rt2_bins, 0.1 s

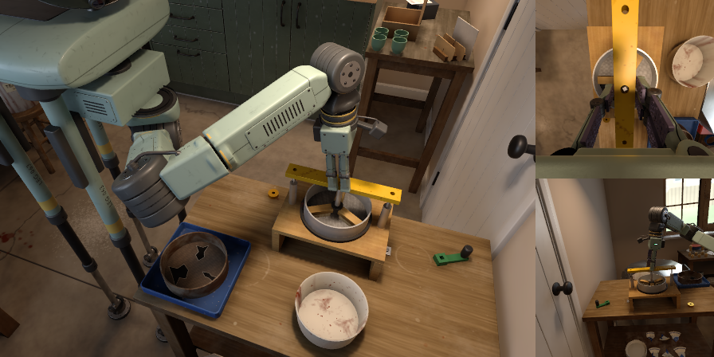R 694 -26 1008, 17 1 -99, -1 -100 -1, 34. Base. Camera 730 -580 1541, -24 66 -71, 94 33 -1

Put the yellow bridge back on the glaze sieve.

0 128 128 126 128 128 128 204 128 128 128
